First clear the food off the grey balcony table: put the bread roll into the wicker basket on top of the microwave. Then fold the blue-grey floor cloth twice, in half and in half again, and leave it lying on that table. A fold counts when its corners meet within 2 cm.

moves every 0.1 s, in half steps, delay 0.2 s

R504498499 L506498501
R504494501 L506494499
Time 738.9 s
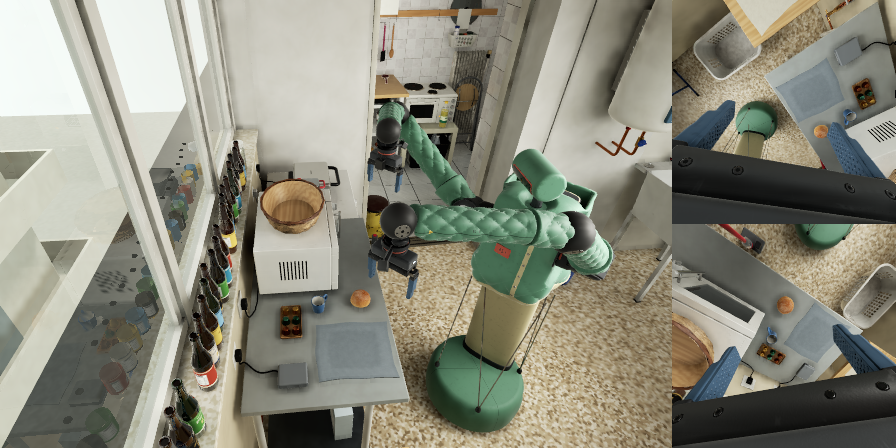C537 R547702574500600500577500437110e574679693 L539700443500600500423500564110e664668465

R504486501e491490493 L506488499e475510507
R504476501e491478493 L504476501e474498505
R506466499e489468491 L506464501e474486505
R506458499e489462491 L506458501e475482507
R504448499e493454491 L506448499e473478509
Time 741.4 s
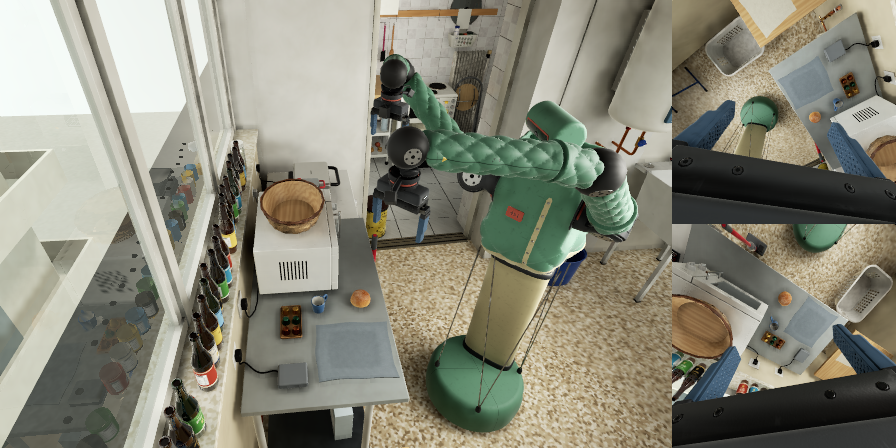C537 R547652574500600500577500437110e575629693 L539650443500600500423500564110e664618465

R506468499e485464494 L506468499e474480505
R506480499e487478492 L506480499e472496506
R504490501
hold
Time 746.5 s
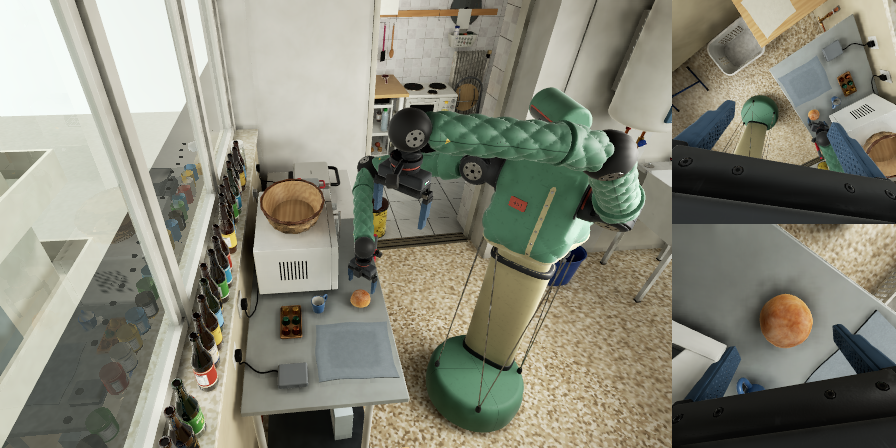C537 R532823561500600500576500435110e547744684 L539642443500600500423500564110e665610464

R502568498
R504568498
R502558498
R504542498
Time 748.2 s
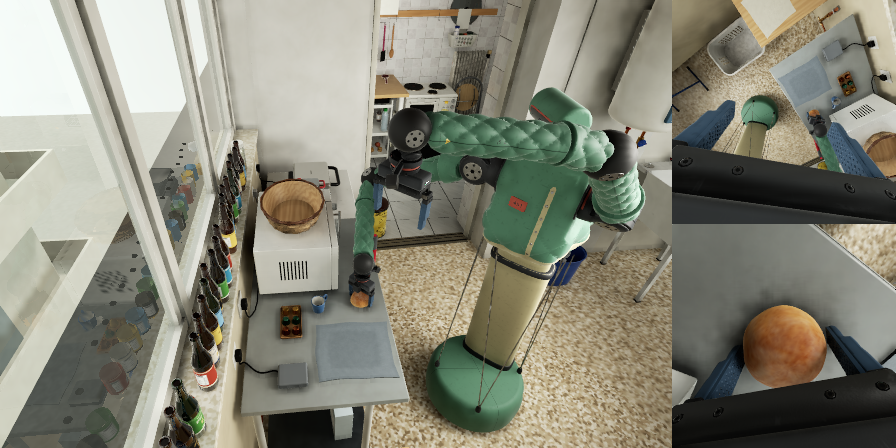C537 R532843560500600500576500435095e551757681 L539642443500600500423500564110e664610464

R504496499500500500495
hold
R502496502500500500495
hold
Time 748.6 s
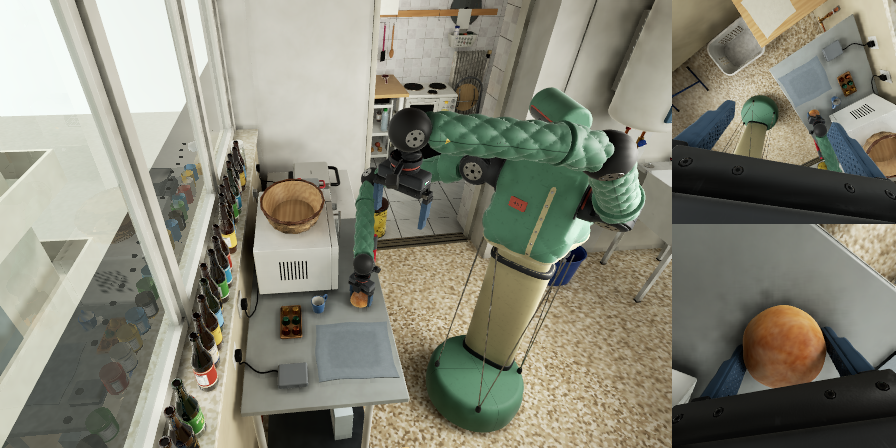C537 R532843560500600500576500435085e551757681 L539642443500600500423500564110e664610464

R502496502500500500495
hold
R504496499500500500495
hold
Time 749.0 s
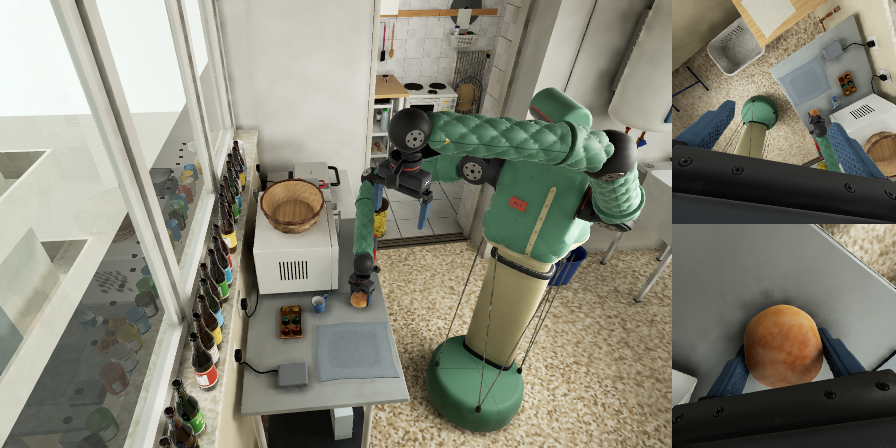C537 R532843560500600500576500435075e551757681 L539642443500600500423500564110e664610464

hold
R502488502
R502474502
R502456502
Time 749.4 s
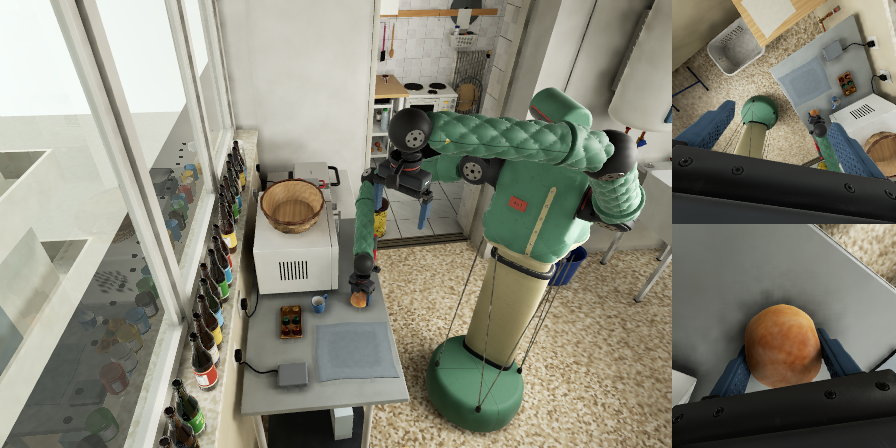C537 R532843560500600500576500435071e551757681 L539642443500600500423500564110e664610464

R502440500
R502422500
R502412500
R504412499
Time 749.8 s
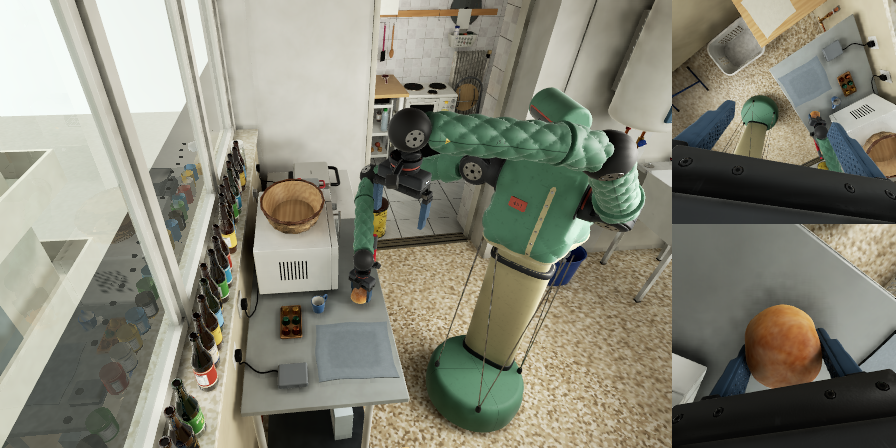C537 R532834560500600500576500435071e549750682 L539642443500600500423500564110e665610464

R502420500
R502444502
R502470502
hold
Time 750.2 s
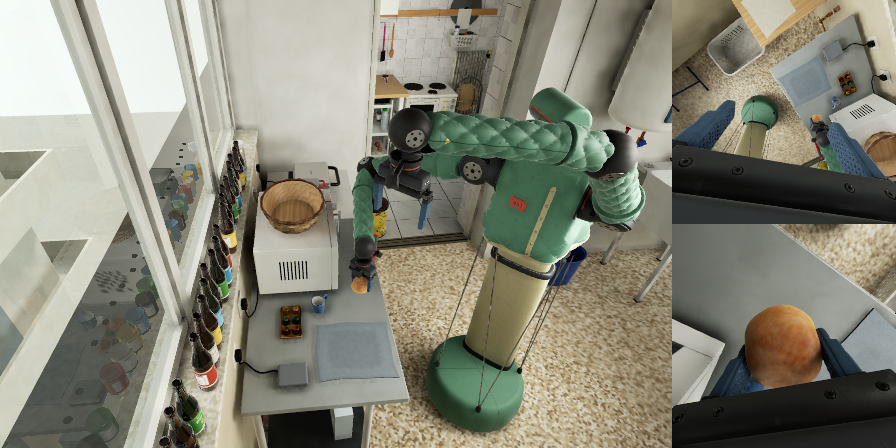C537 R532817560500600500576500435071e545741684 L539642443500600500423500564110e665610464

hold
hold
hold
R504474499500498502500
R504448499500494502500
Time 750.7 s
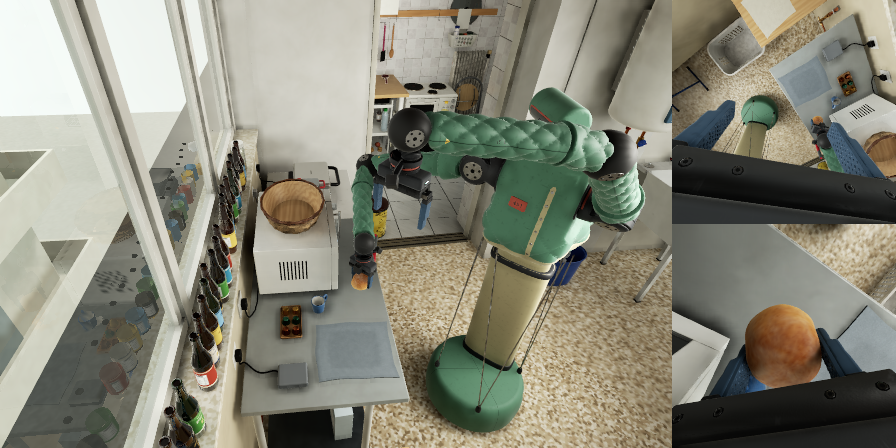C537 R532816560500600500576500435071e545740684 L539642443500600500423500564110e665610464

R502420502500488500500
R504402501500480500500
R500384502500476500500
R501374504500476500500
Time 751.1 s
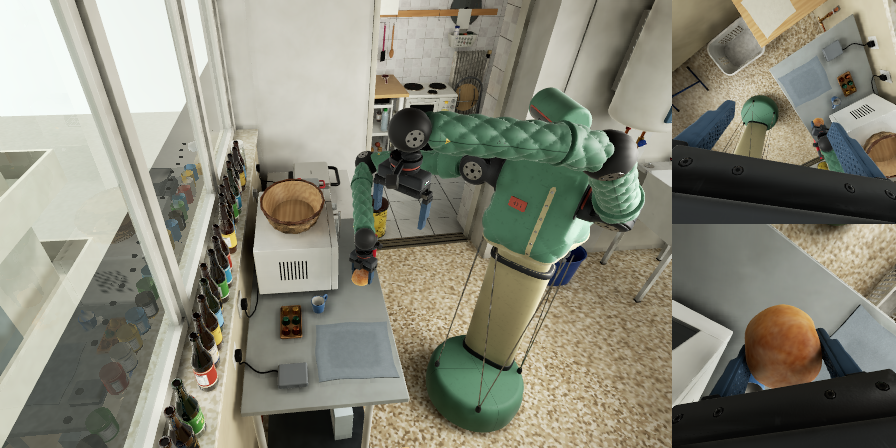C537 R532804560500600500580500440071e542731685 L539642443500600500423500564110e665610464

R493368511500476500500
R488370518500476500500
R483384522500478500500
R479398527500480500500
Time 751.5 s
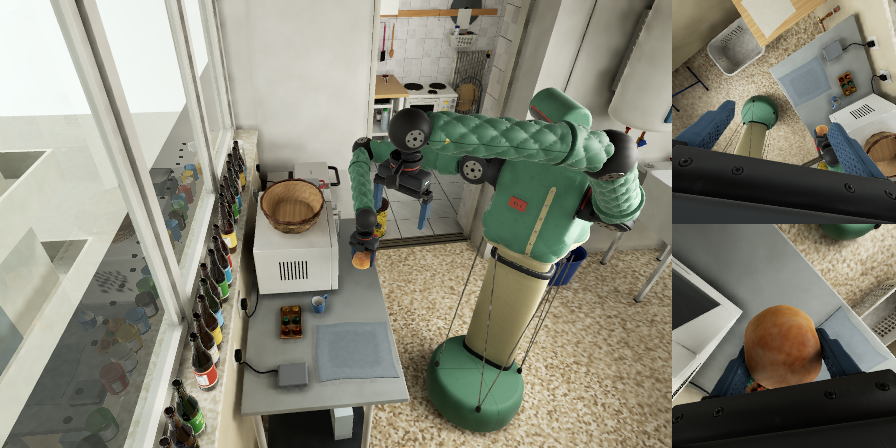C537 R530779561499600500589501455071e539709687 L539642443500600500423500564110e665610464

R476410529500482500500e511372509
R468416534500484500500
R467428539500484500500
R457430546500482500500
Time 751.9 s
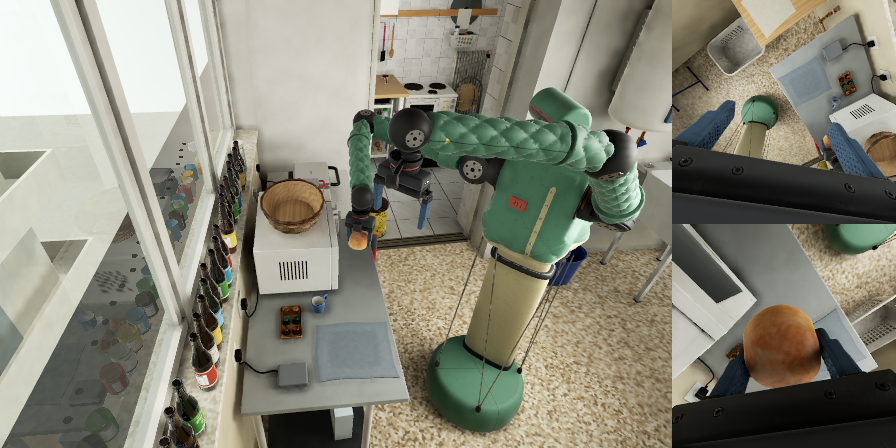C537 R525759566499600500595501468071e542676690 L539642443500600500423500564110e665610464

R443430558500480500500
R427432574500478500500
R418444583500476500500
R414460586500476500500
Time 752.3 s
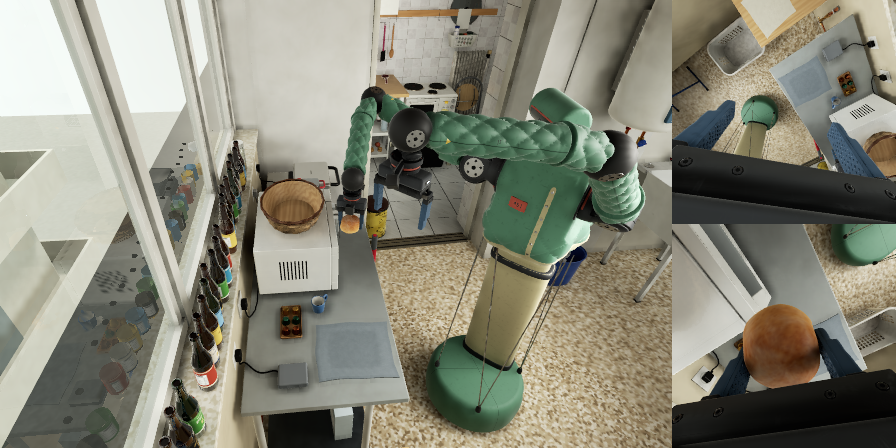C537 R514745576500600500598500481071e553655695 L539642443500600500423500564110e664610464

R410472588502476502500
R410484588502476502500
R410490588502476502500
R409494590500474500500
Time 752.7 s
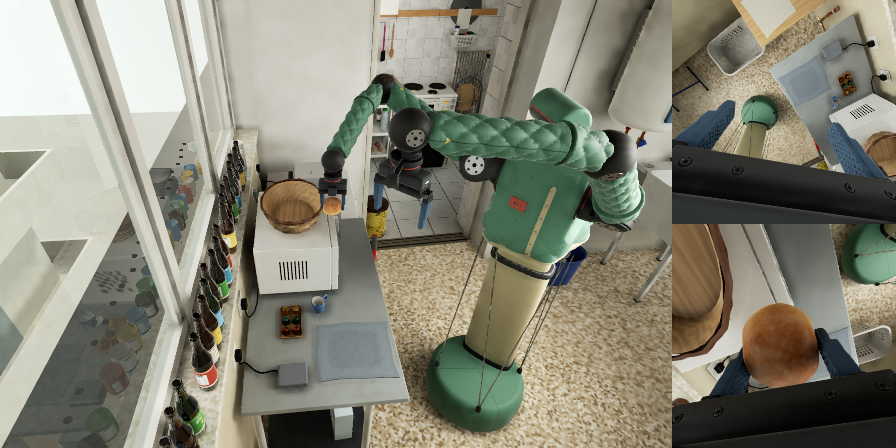C537 R495738594500600500600500497071e560649699 L539642443500600500423500564110e664610464

R410492588500474502500
R410498588500476502500e481528496
R412510588502476502500
R420532581502476502500
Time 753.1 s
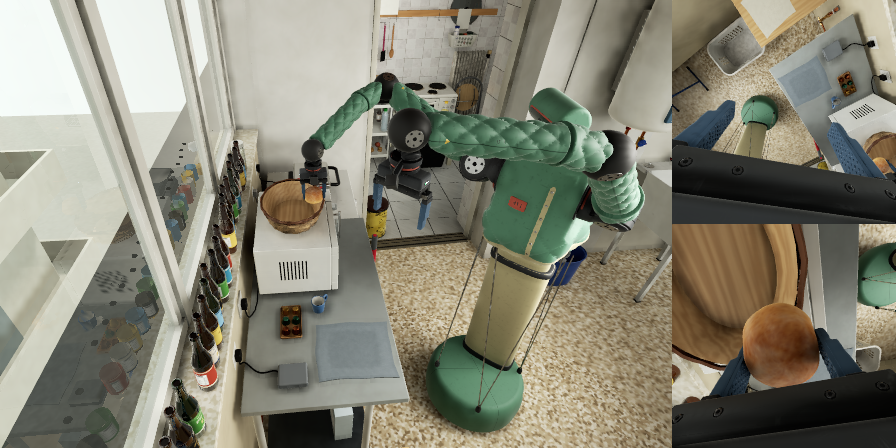C537 R475738612500600499599500516071e562651702 L539642443500600500423500564110e665610464

R430560569502478502500
R445586555500484502500
R466600535500492502500
R484598518
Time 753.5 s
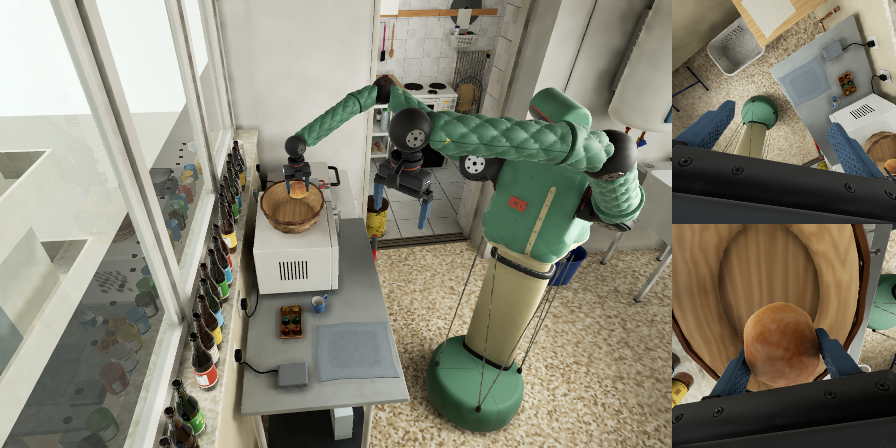C537 R458747628500600500595500531071e558658701 L539642443500600500423500564110e665610464

R497586504
R502562500
R506542499
R506524501
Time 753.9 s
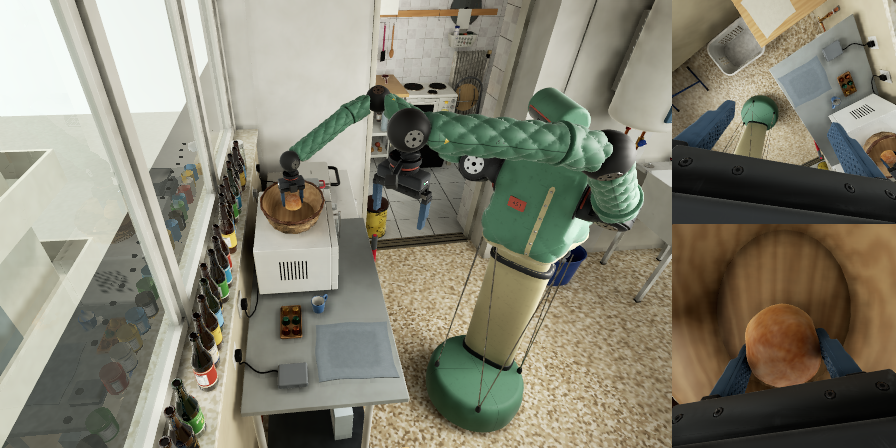C537 R454767631500600499594500533071e553665699 L539642443500600500423500564110e665610464

R504510499
hold
hold
hold
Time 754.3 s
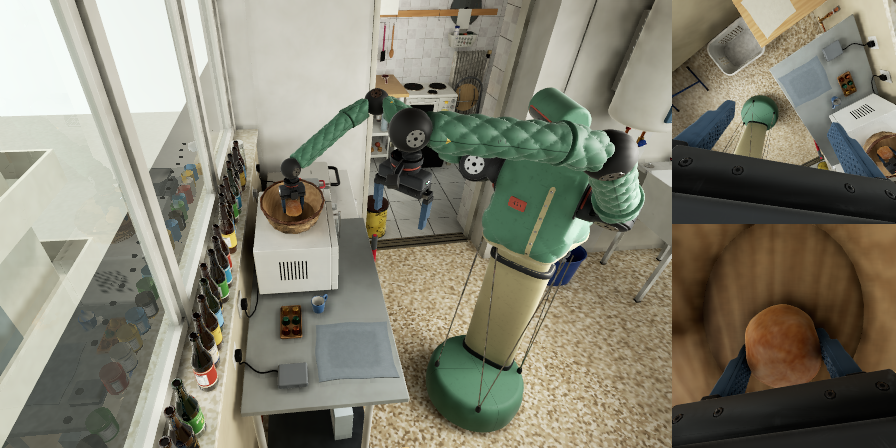C537 R454772631499600500594501533071e553667699 L540642443500600500423500564110e665610464

R504494499500500500529
hold
hold
hold
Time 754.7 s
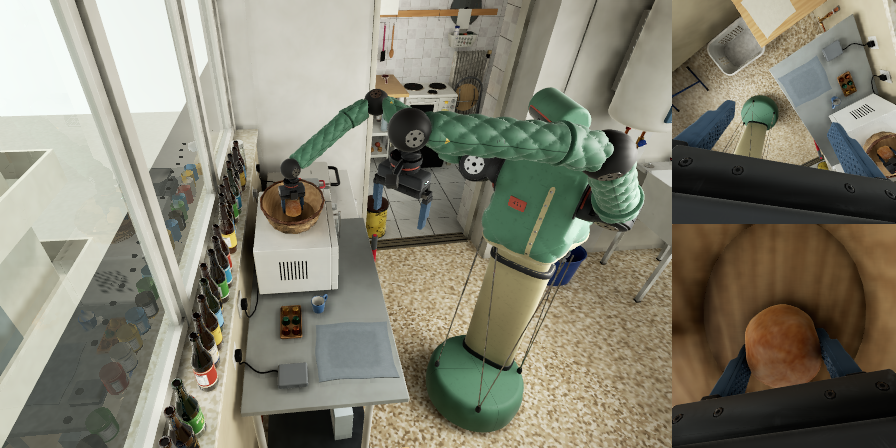C537 R454772631500600500594500533072e552667699 L539642443500600500423500564110e665610464

R504496501
hold
R504488501 L506506503500504500500
R504466499 L509522507500512500500e476534487
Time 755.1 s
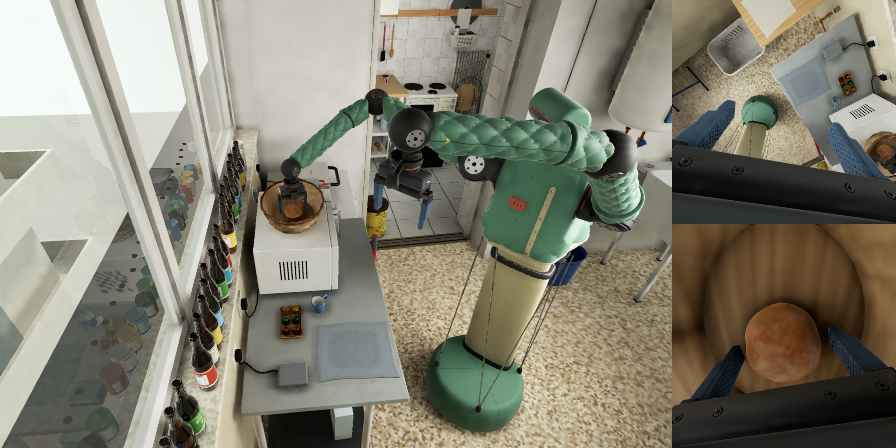C537 R454772631500600500594501533100e553667699 L539642443500600500423500564110e665610464

R504438498 L513540508500520500500e484538472
R505412495 L518560512500524502500e490534467
R508396487 L520572514500524502500e494530472
R511388462e491502491 L521586522500524500500e493532475
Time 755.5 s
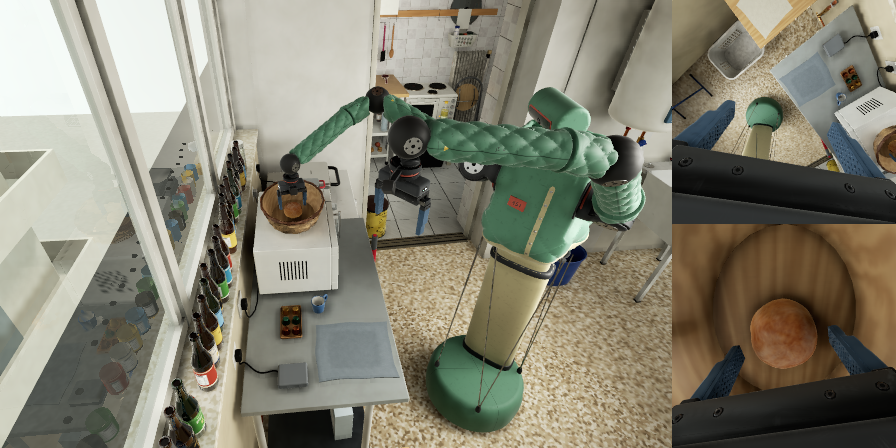C537 R454761631500600500594500533100e555663700 L541650444500600500431500573110e669612457

R516398433500494500500 L521596526500524500500e491534473
R522426400498484502500 L519604526500524500500e490538471
R527460378496472502500 L519604524502524500500e488540471
R527486365497464504500 L519602524502526500500e487540473
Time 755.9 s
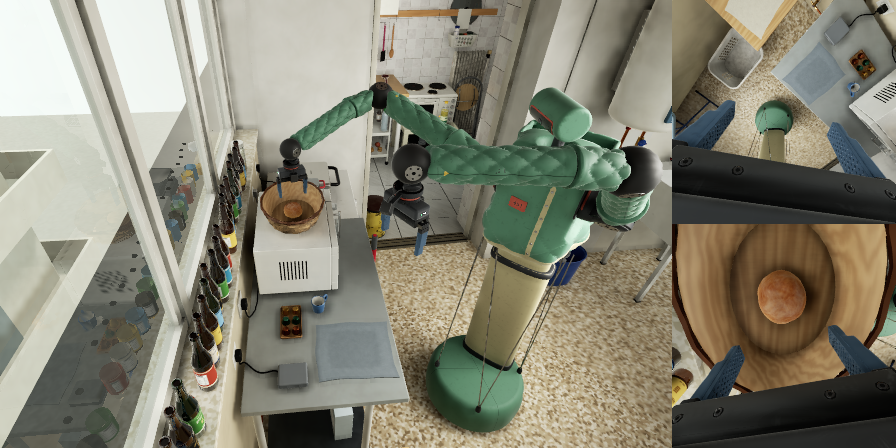C537 R457742618499600499593501538100e554662699 L544670449500600499445500583110e673615450

R526500374497464504500 L519594522500524500500e485538478
R526502390497468504500 L519582522500520500500e482538482
R526500406497472504500 L519570520500516500500e480536484
R527498412497474504493 L518562518500516502491e478538485
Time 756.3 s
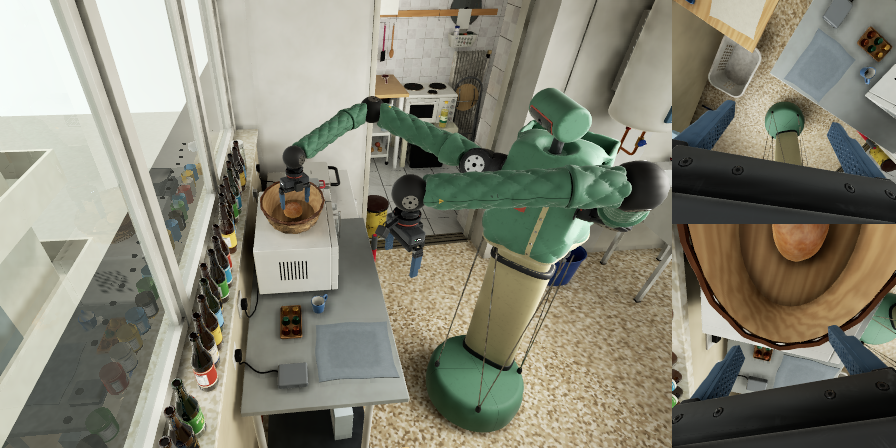C537 R462741592497600497581505559100e545679693 L547691454500600500460500591110e675620444

R525498414497474504500 L518562516500516502500e474538487
R523502414499474504500e451688416 L516564514500516500500e472542489
R522502406499472504494e453670401 L514570514500516500492e468544490
R524504388497468506500e455646383 L514584516500520500500e468550486
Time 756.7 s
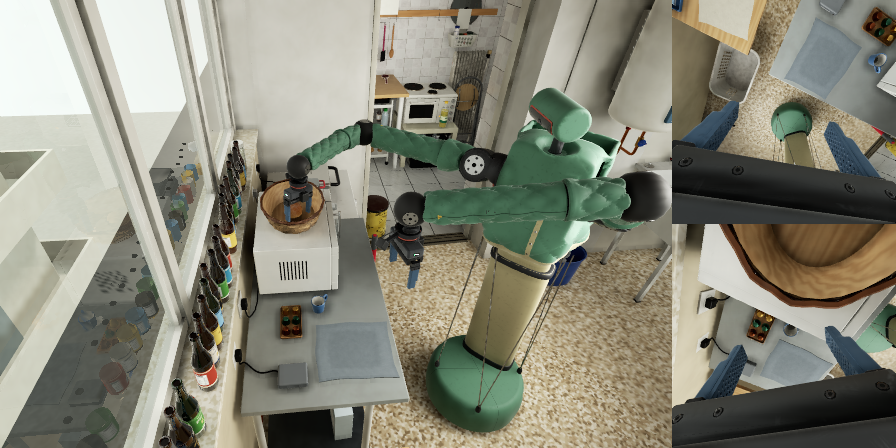C537 R466741574495600494568508573093e537706684 L550704457500600500470500595101e675625440

R528502371497464508495 L514596516500522500493e468556484
R533502361499462508500 L518606518502524500500e466560484
R531502365499462508494 L518602516502524500494e466560486
R533506365497460508500 L518604518500524500500e464564486
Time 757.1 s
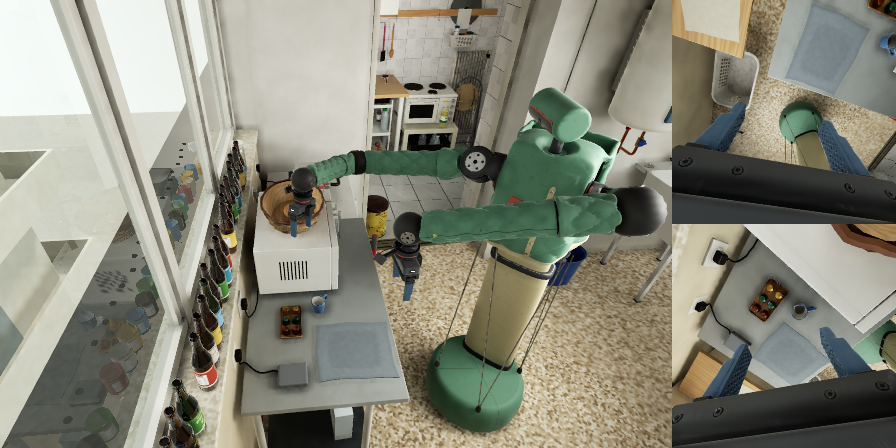C537 R471743549492599491548512587082e529730661 L551724460500600500485500599087e673633436

R532514371497460508495e475538384 L516602518500524502493e462568489
R532526371499460510500e476518394 L514602516500524502500e461572491
R529536375499462510494e481518398 L512602515500524500493e461574491
R527550380499462510500 L510602513498524500500e459578493
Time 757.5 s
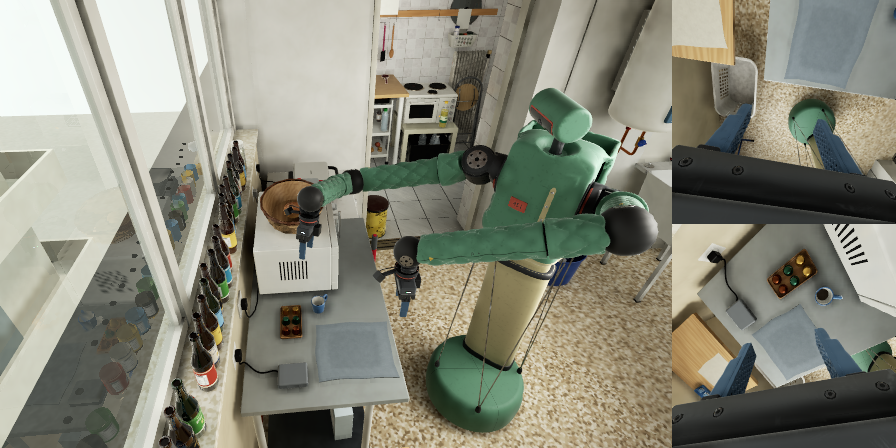C537 R478746521489599488521514597071e524737639 L554746463500600500503500600074e669642432

R526564384499462510495 L509606511500526500493e463580493
R525578392499462510500 L511606509500524500500e463580495
R524588400499462510500 L509606509500524502500e463582497
R521598413499462510500 L509602509500524502500e464584499
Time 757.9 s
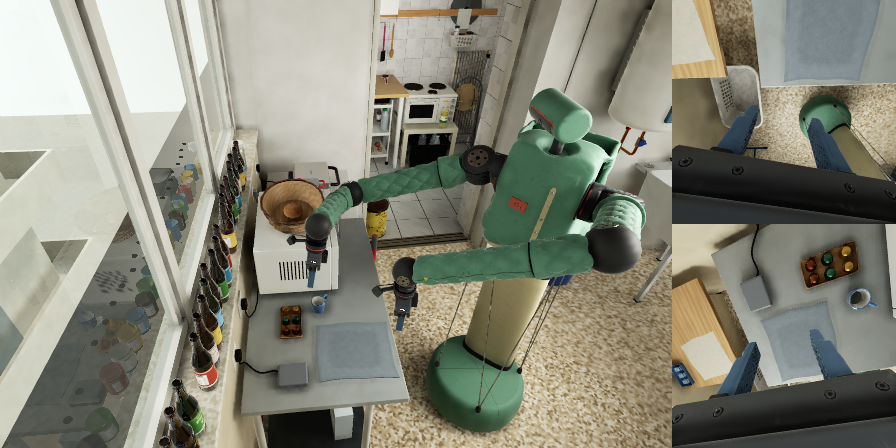C537 R482759497486598485493514599060e523744622 L556769465501600500520500598060e664655430

R519606427500462512500 L509602507500524500500e464588501
R516614437500462512500 L507602507500524500500e464592503
R513620446500462512497 L507604507498524502497e466592504
R510626454502464514497 L507604505498524502497e470590506
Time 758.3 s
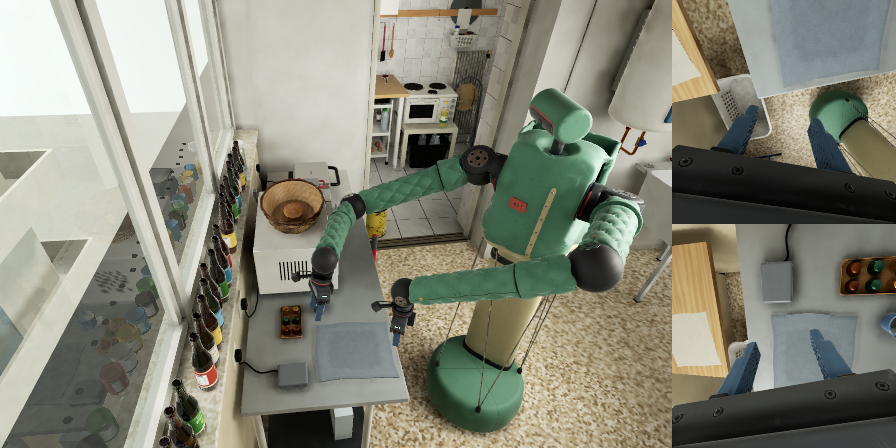C537 R486782480484597481464513593060e526752612 L557791467501600501537499593060e659669430

R509628461502464514500 L507604505500524500497e469592510
R510630465502462514500 L506604503500524500500e473598509
R508624469502464514500 L504598503500524502500e484614502
R509608473502464514500e517528472 L507586505500524502500e496616499
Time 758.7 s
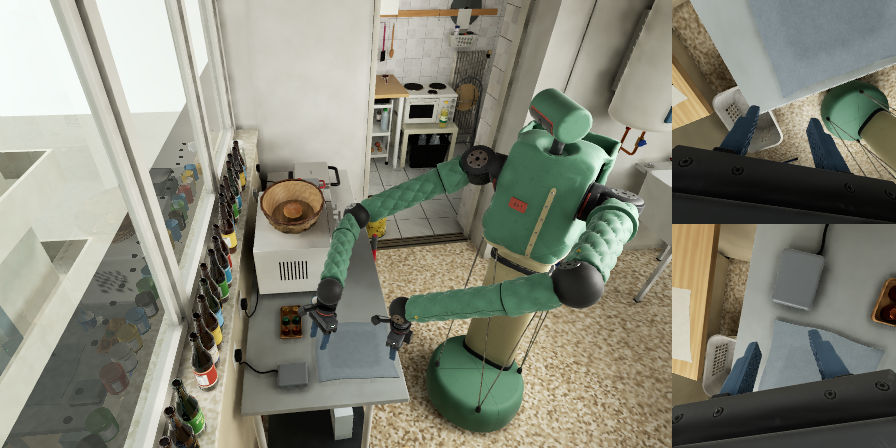C537 R488808470481595477440507580057e530761606 L557813468500600500553500585057e655684430

R507590479502468512500e518528463 L506572503500520500500
R504566483501480508500e520526463 L504554503498514500500
R507548489e520526463 L504538503
R501520496 L504516501
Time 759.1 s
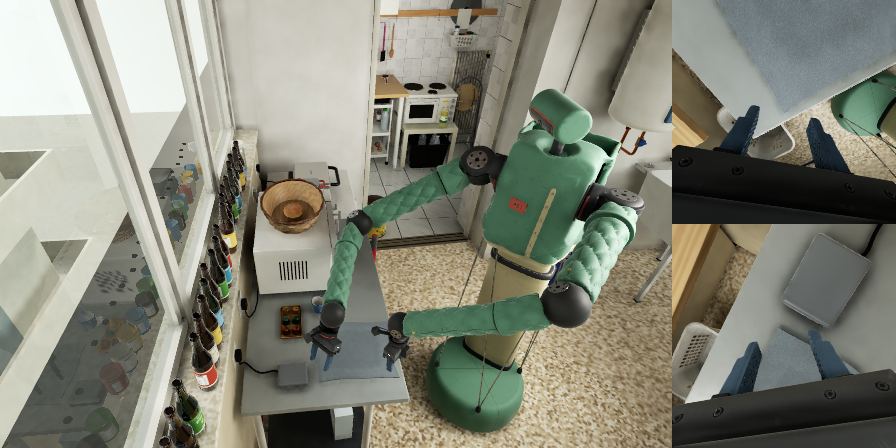C537 R489829465479594474424500565057e533766602 L558830468501600500565499576057e654700430

R504504499
hold
hold
hold
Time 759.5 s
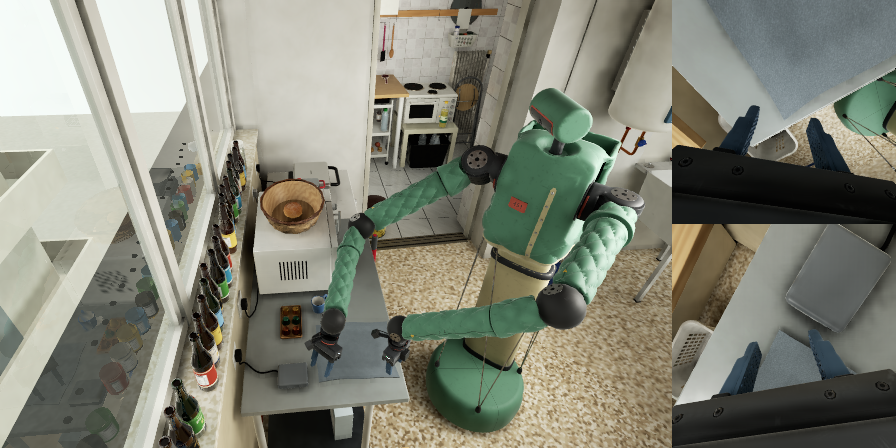C537 R489832464478594474424500565057e534767601 L558832469500600500565500576057e653701431

hold
L504496499
L504494501
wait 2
L504496499
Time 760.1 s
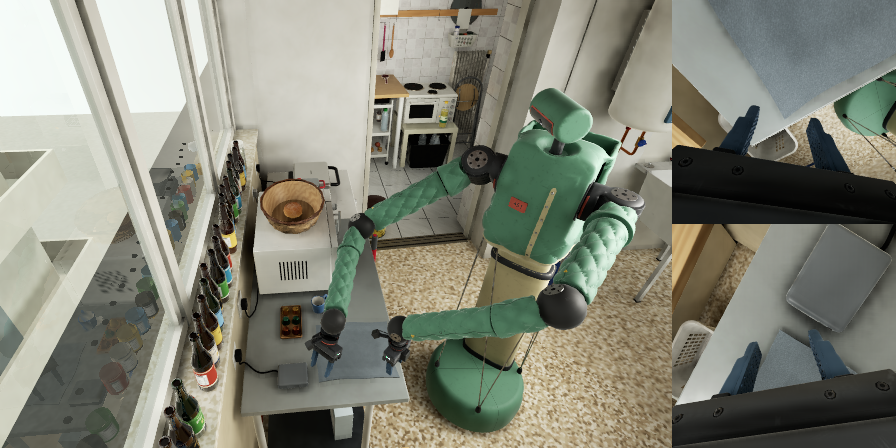C537 R489832464478594474424500565057e534767601 L558832468500600500565500576057e653701431

hold
R502502500500498502500 L506504499
R504514498500496502500 L506516501500498502500
R506530497500496500500 L510530501e499552504
R506540497500496500500 L512540500500498500500e510576499
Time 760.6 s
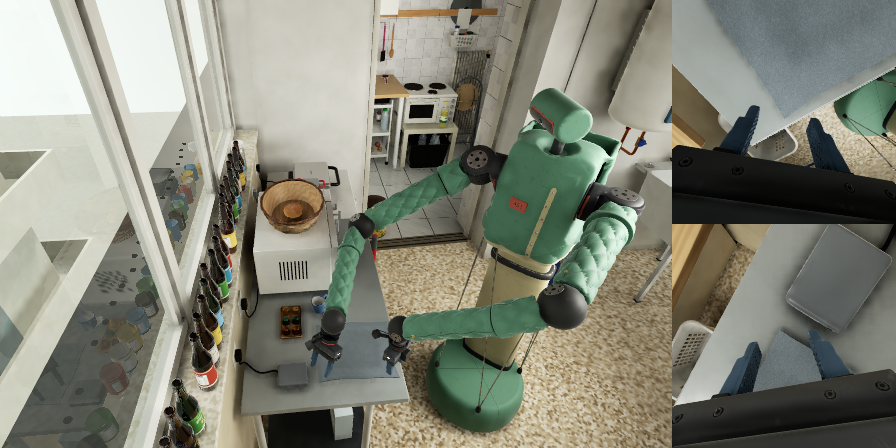C537 R489833464478594474423500564057e534768601 L558834468500600500565500576057e654702430

R505540495500496500500 L512544500500498500500e510580501
R505536495500496500500 L512540500
R506522497500496500500 L506524501500498502500
R504512501500496502500 L504514501500496502500
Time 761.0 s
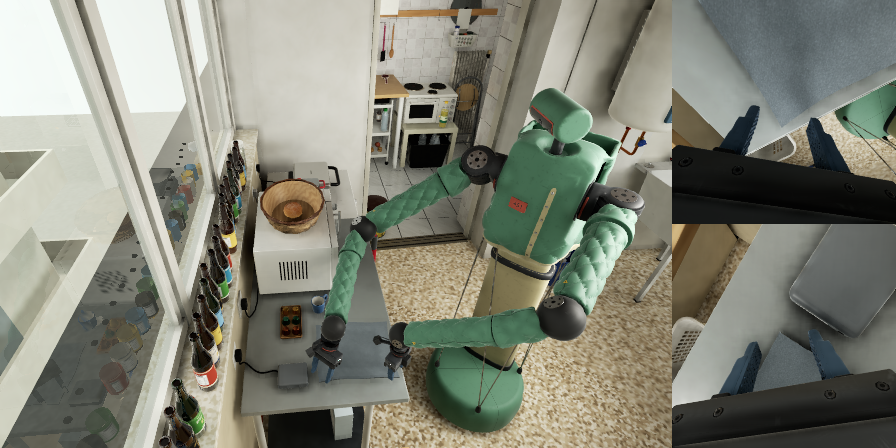C537 R490842463479594473421500562057e536771599 L560843468500600500564500577057e656713429

R502504502500496502500 L504506503
hold
hold
hold
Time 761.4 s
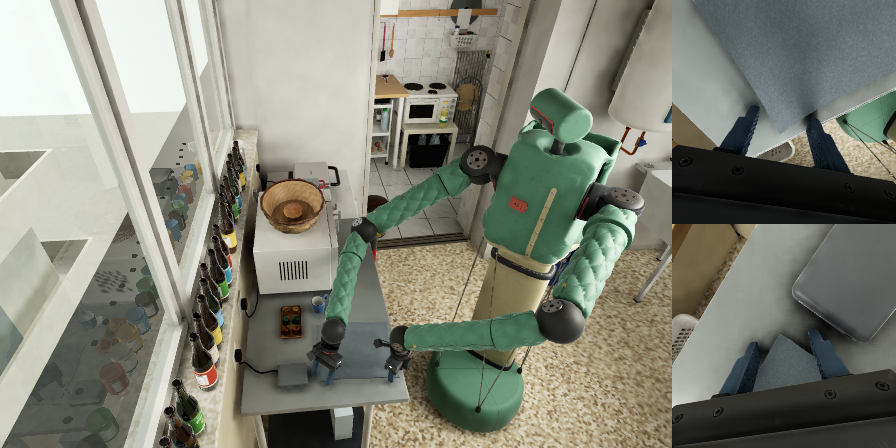C537 R490844463479594473420500560057e537771599 L560845469499600500562500578057e656714430

R504498499500500500485 L504498499500500500485
hold
hold
hold
hold
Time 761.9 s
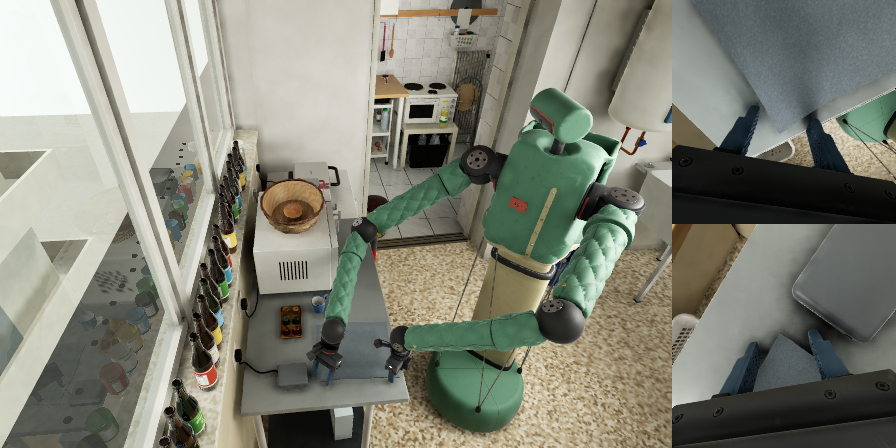C537 R490844463480594473420500560042e537771599 L561845468499600500562500578042e656715429

hold
hold
hold
hold
hold
hold
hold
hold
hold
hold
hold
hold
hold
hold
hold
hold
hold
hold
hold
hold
L502496500
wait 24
R502498500500500502490 L502496502500500500490
R504498501500500502490 L500496502500500500490
R508498501500500500490 L496496501500500500490
R510498501 L496498501
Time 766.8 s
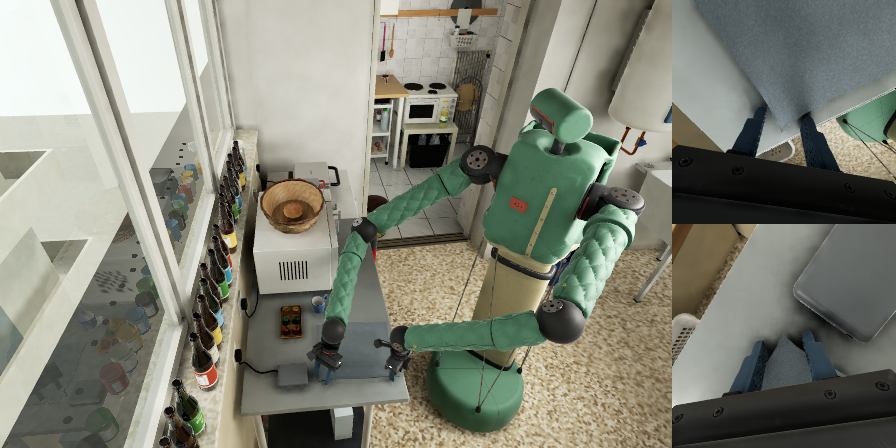C537 R490844463479594473420500560042e537771599 L560845469500600500562500578042e656715430

R510498503502500500490 L496496501500500500490
R510498503500500500490 L498496500500500500490
R506498503500500500490 L500496500500500500490
R504498501500500500490 L502498502500500500490
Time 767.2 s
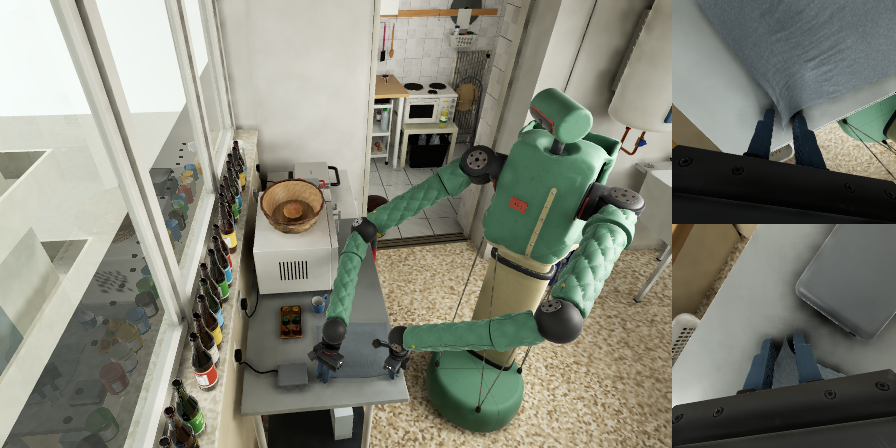C537 R491844463479594473420500560022e537772599 L559845468500600500562500578022e656715430

R504498499502500500494 L502496500500500500494
R504498499502500500494 L502496500500500500494
hold
hold
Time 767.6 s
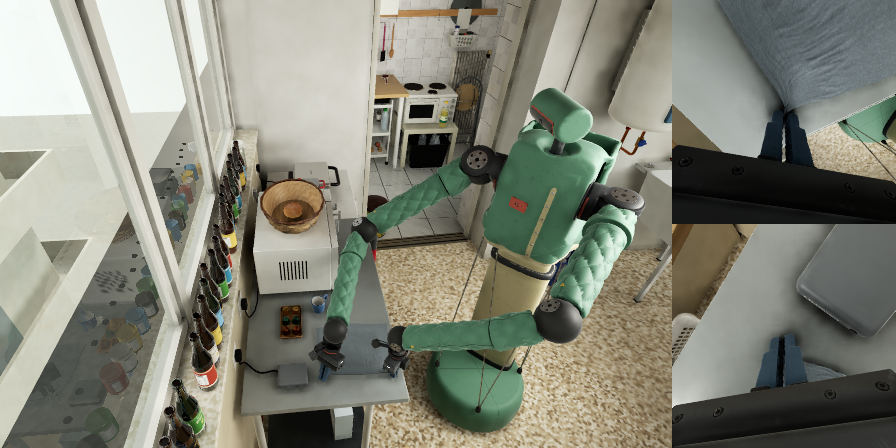C537 R492844463480594473420500560004e537772599 L559845468500600501562500578006e656715430

R504482498 L508482497
R507462493 L511462493500500500490
R511438489 L514442486e507472489
R514422484 L520428483
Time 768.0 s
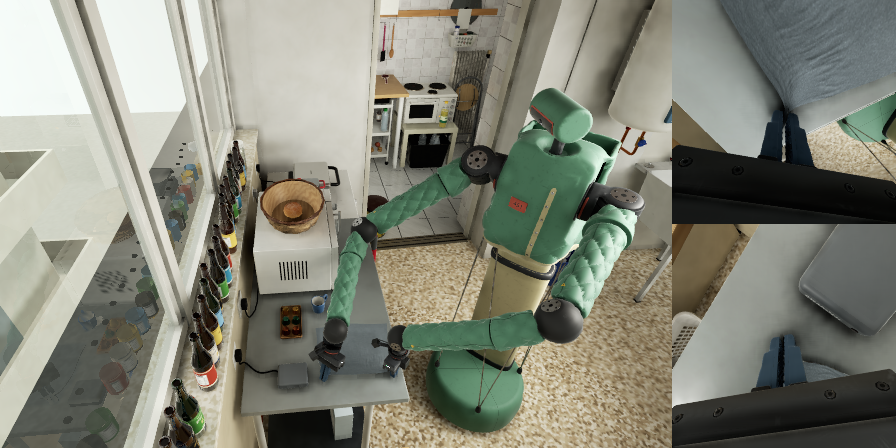C537 R493842462480594473420500560004e536771599 L559842468500600501562500578004e657713429

R516410482 L522414479
R515400478 L522404479e527452476
R517394476 L523398477e524446479
R517396478 L522398479e524450483
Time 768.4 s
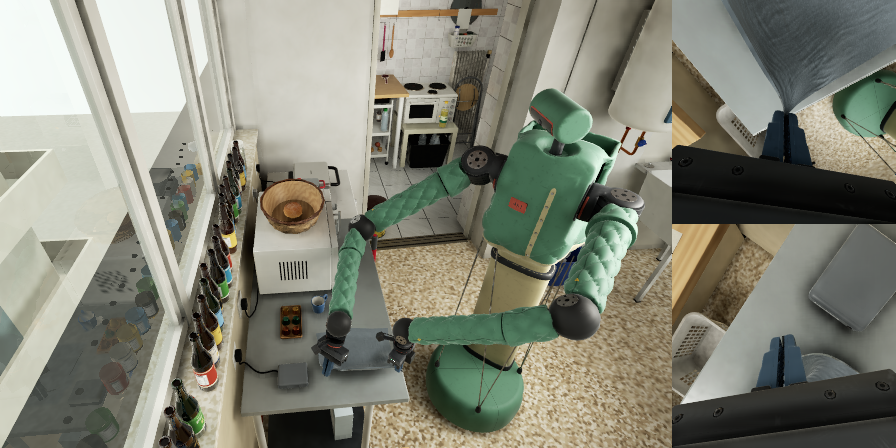C537 R496825458480594473420500560004e533766598 L562826464499600500562500578004e662701423

R517398478 L522402479e526458483
R517394478 L521398477e530454482
R517398478 L523402477e530456484
R517394478 L521400477e530454486
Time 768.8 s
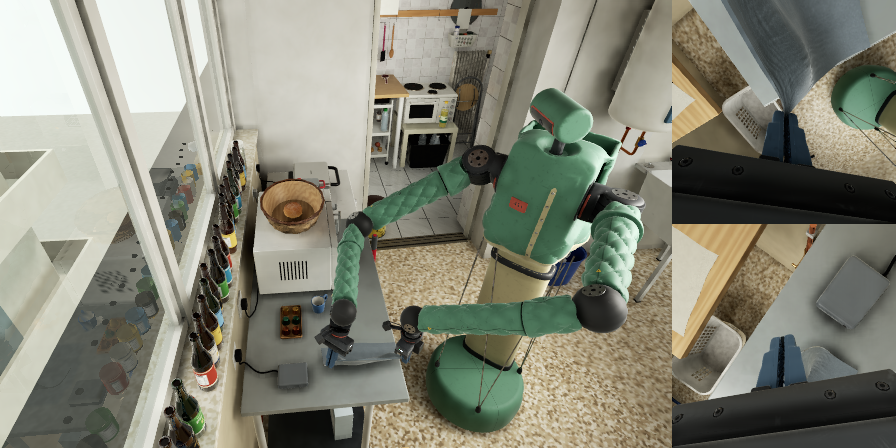C537 R499805454480594473420500560004e530760594 L566805459499600500562500578004e670687419

R518400480 L522408481e523462491
R516404480 L520410481e525466491
R512424484 L518428486e517478494
R511440489 L515446488e512488497
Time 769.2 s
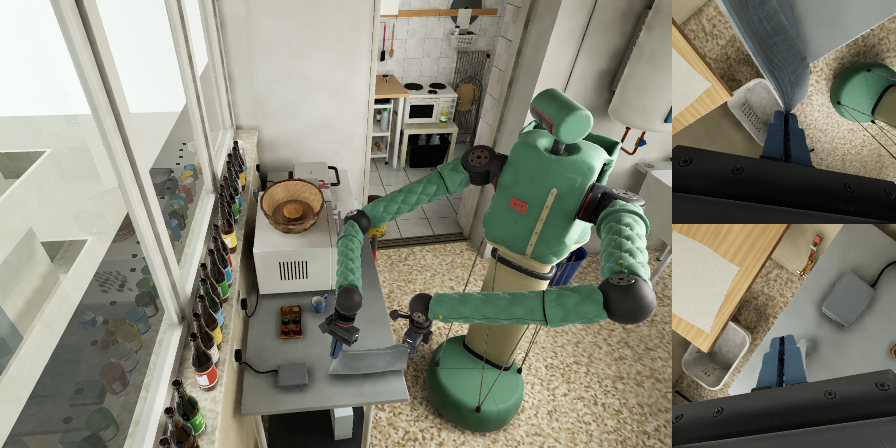C537 R503786449480594473420500560004e528754589 L569786455499600500562500578004e678675416

R507464493 L509468493
hold
hold
hold
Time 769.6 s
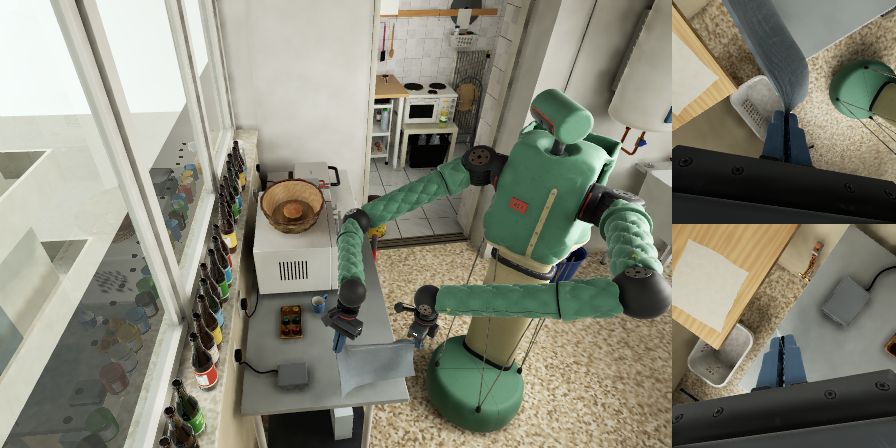C537 R504778447480594473420500560004e527751587 L571778453499600501562500578004e681670415

hold
hold
hold
hold
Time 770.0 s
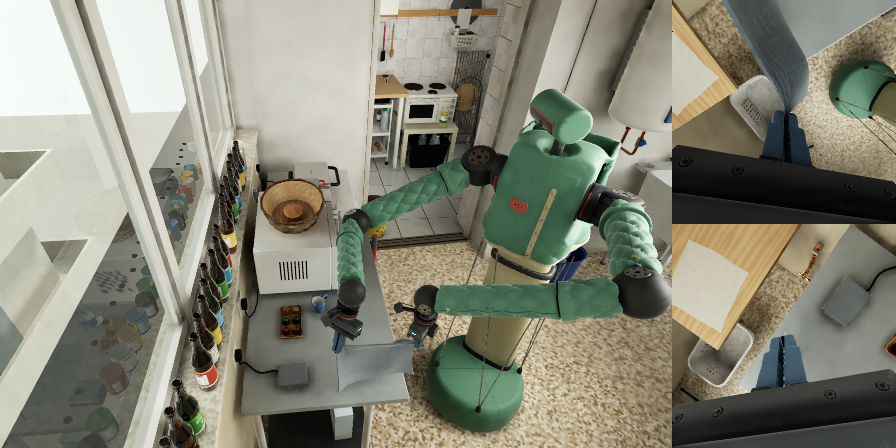C537 R504778447480594473420500560004e527751586 L571779453500600501562500578004e681670415

hold
hold
hold
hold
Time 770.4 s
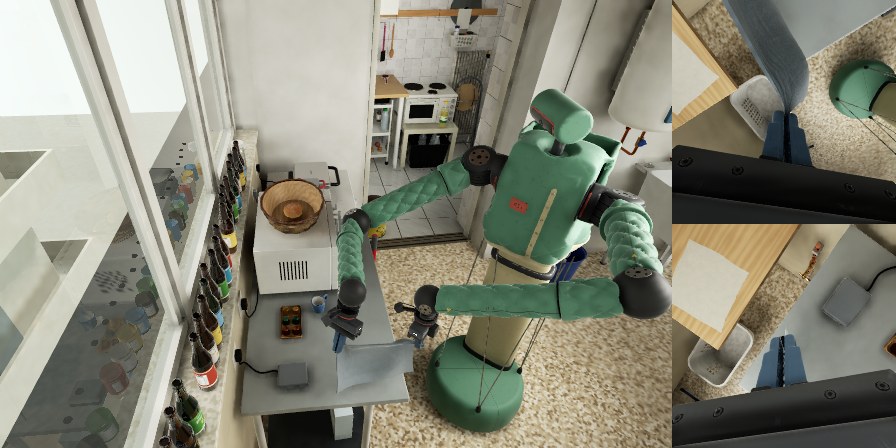C537 R504778447480594473420500560004e527751586 L571779453499600501562500578004e681670415

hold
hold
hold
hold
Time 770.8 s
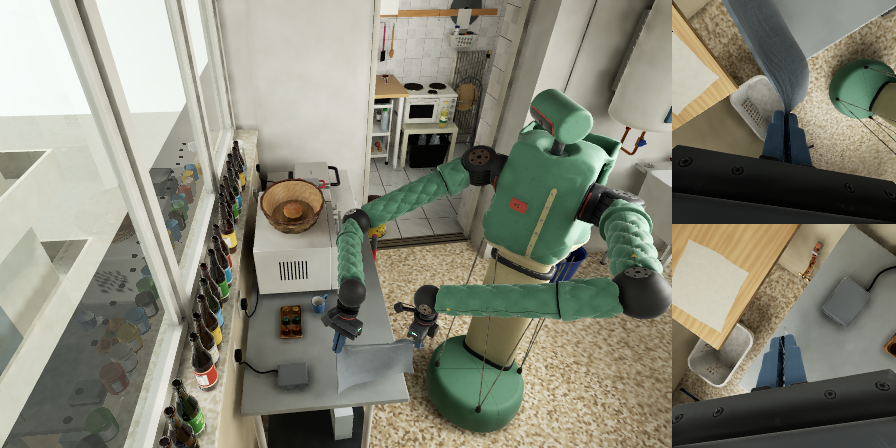C537 R504778447480594473420500560004e527751586 L571779453500600501562500578004e681670415

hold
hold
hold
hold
